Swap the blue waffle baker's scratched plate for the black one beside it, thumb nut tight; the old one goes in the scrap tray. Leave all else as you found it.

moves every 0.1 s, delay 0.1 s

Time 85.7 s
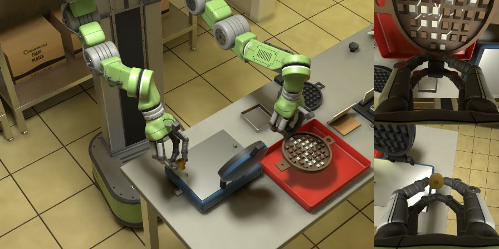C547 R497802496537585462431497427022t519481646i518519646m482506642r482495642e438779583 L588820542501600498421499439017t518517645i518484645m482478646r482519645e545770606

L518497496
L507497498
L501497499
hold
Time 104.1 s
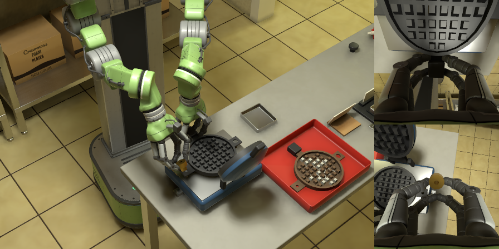C547 R498802495537585462432497427022t518481646i518519647m482506642r482495642e439781580 L509823540503600498421501439017t518516645i518483645m482479646r482520645e511781616

Ri502474489 L500502500
Ri502474489 L500503501
Ri502474489 L500504502
Ri502474489 L500504501
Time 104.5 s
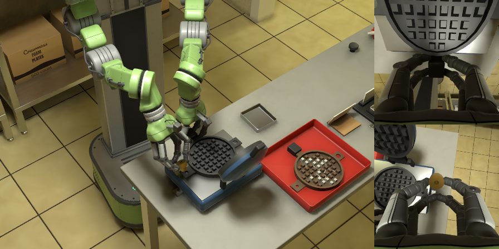C547 R498802495537585462432497427022t518481646i518519647m482506642r482495642e439781580 L509825540503600498421501438017t518516645i518483645m482479646r482520645e511782616

Ri502474489 L499504501
Ri502474489 L499504501
Ri501474489 L500504501
Ri501474489 L500503501
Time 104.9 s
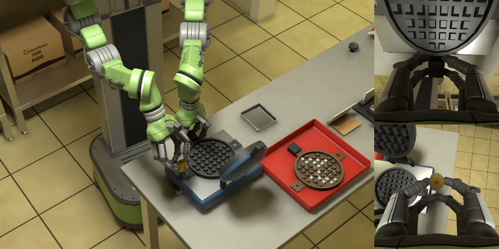C547 R498802495537585462432497427022t518481646i518519647m482506642r482495642e439781580 L509827540503600498421501439017t518516645i518483645m482479646r482520645e511783616

Ri501474489 L500500501
Ri501474489
Ri501474489
Ri501474489
Ri501474489
Rt500527487i501462479m500479488r500521487 L500500501500500500500t500485493i500524488m500527488r500474489
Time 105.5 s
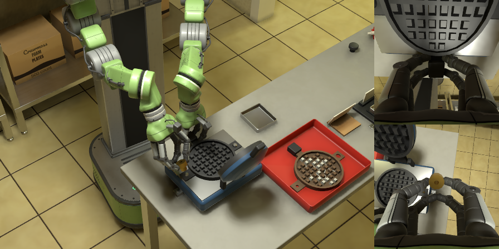C547 R498802495537585462432497427022t518481646i518519647m482506642r482495642e440781580 L509828540503600498421501439017t518516645i518483645m482479646r482520645e511784616

Rt500535480i501453468m500469478r500531477 Lt500501500i500501500m500501500r500499500
Rt500535479i501452467m500469477r500532476 Li500499500m500499500r500501500
Rt501536479i501451466m500468477r500533476 Lt500501500i500499500m500499500r500501500
Ri501450466 Lt500501500i500499500m500499500r500501500
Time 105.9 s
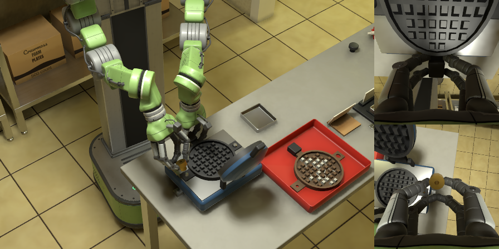C547 R498802495537585462432497427021t518483646i518519646m482505641r482496641e440781580 L509828540503600498421501439022t518519645i518481646m482477646r482523646e511784616

Ri501450466 Lt500502500i500498500m500499500r500501500
Lt500510500i500490500m500492500r500508500
Lt500513500i500487500m500491500r500510500
Lt500512500i500487500m500494500r500507500
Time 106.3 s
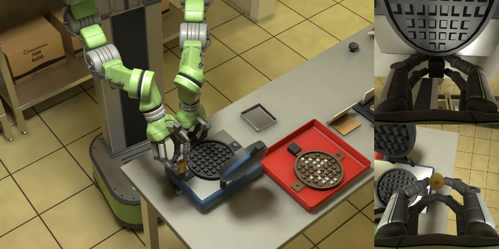C547 R498802495537585462432497427021t519483646i518519646m482505641r482496641e440781580 L509828540503600498421501439037t518527646i518474646m482471646r482528646e511784616

Lt500505501i500494501
Lt500500501i500497501
Li500501501m500503500r500497500
L500498502t500491498i500515497m500515497r500485497
L500496502t500484496i500525493m500525493r500475493
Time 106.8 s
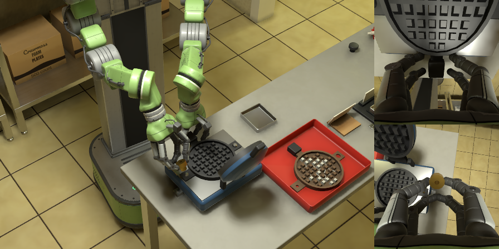C547 R498802495537585462432497427021t519483646i518519646m482505641r482496641e440781580 L509828540503600498421501439047t518531646i518468647m482470646r482530646e511784616

R501501503502499503500 L500490501t500501501i500499501m500497501r500503501
R502505507505497508500 L500483500t500507502i500489502m500490502r500510502
R505510513510493514500 L499477501496502498500t500511502i500485503m500488502r500511502
R507516519516489521500 L497475503490506495500t500504501i500493501m500494501r500506501
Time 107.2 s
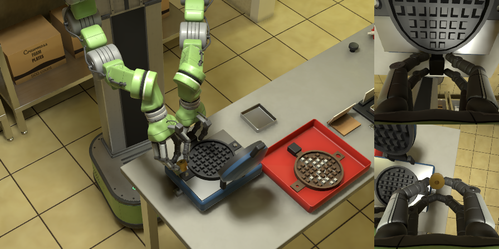C547 R498804497532589467434496425021t519483646i518519646m482505641r482496641e442777578 L509824540503600497421501439041t518529647i518472646m482472646r482529646e511782616

R508521522519487524500 L495472505482511491500t500501500i500498500m500498500r500501500
R508527521519488523500 L494466505475515487500i500501500m500501500
R506527516515491517500 L493462506472516486500
R503523510508495509500 L493463505473515486500
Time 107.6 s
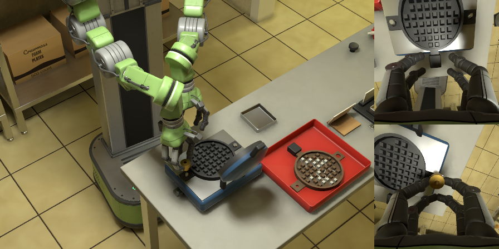C547 R501814506505600495449498414021t519483646i518519646m482505641r482496641e453767568 L507811540514594469412498453047t518531647i518468647m482468647r482532647e509787631

R500516505503498503500i501450465 L494470504478512489500
R499508502 L495479503485509492500
L497488502491506495500
hold
